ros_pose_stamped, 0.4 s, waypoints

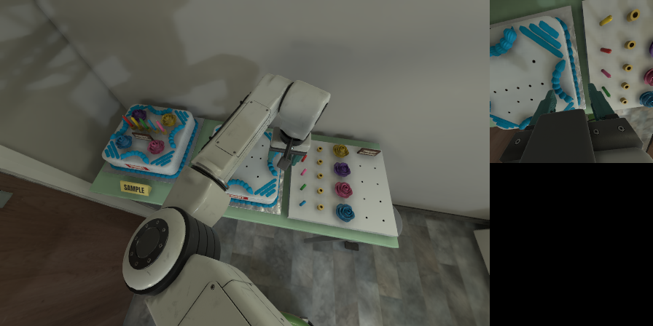R 772 134 96, 0 1 -100, 0 -100 -1, 63. Base. Head 10 64. Camera 503 206 580, 43 8 -90, 17 -99 0
pose: {position: {x: 0.7718, y: 0.1341, z: 0.0958}, orientation: {x: -1.000, y: 0.001, z: 0.000, w: 0.003}}
gripper: {position: 0.0630}
base: {forward: 0.0000, left: 0.0000, turn_left: 0.000}
head: {pan: 0.173, tilt: 1.116}

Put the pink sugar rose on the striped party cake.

pose: {position: {x: 0.7468, y: -0.0133, z: 0.0933}, orientation: {x: -1.000, y: 0.002, z: 0.000, w: 0.002}}
